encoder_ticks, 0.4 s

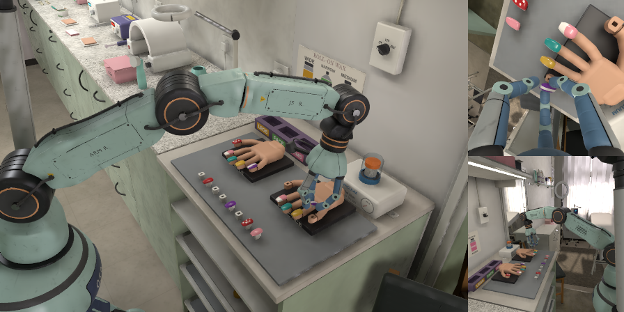R joints 2 50 44 -6 90 -24, 601 -42 983, -22 -9 -97, 90 37 -24, 18, tips 0 -21 147, 14 6 148, -14 6 148. Torso joints 255. Base. Camera 287 -707 1619, 15 80 -58, 98 -18 -1
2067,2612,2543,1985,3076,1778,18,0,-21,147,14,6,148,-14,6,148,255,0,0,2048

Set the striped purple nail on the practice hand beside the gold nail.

2068,2622,2527,1983,3080,1776,4,0,-21,147,2,4,143,-3,4,143,255,0,0,2048
